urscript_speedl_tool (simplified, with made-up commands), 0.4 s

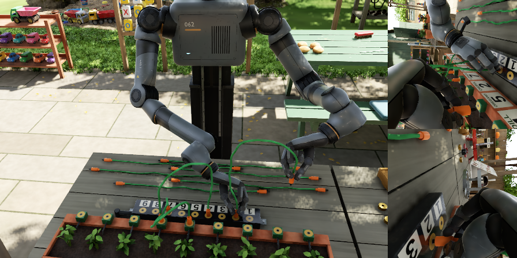R 105 818 738, 13 71 -69, 99 -12 6, 3, tips 13 38 123, 24 58 125, 6 56 124, -14 43 56. L 263 648 712, -31 72 -62, 92 6 -39, 3, tips 16 -37 123, 25 -60 125, 6 -52 124, -14 -43 56. Base. Camera 879, -2 56 83, 100 4 0

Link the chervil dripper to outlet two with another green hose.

right: speedl(in_tool([0.022, -0.019, 0.036, -0.01, 0.00, 0.01]), a=5)
right: rq_move(255)
right: set_thumb([0.000, 0.000, 0.000])
right: set_index([0.000, 0.000, 0.000])
right: set_middle([0.000, 0.000, -0.002])
right: set_ring([0.000, 0.000, 0.000])
left: speedl(in_tool([0.000, 0.000, 0.000, 0.00, 0.00, 0.00]), a=5)
left: rq_move(255)
left: set_thumb([0.000, 0.000, 0.000])
left: set_index([0.000, 0.000, 0.000])
left: set_middle([0.000, 0.000, 0.000])
left: set_ring([0.000, 0.000, 0.000])
set_base([0.000, 0.000, 0.000])
